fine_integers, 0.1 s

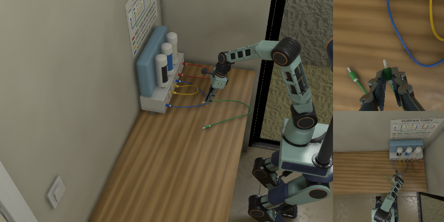R 492 -133 106, 28 9 -96, 31 -95 0, 14. Base. Camera 261 1283 1472, 22 -67 -71, -96 -26 -6
49211,-13307,10647,-30220,-4836,-4531,1360,0,0,0

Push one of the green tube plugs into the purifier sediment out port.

49142,-17308,10647,-30664,-3292,-4570,0,-3,-23,-1
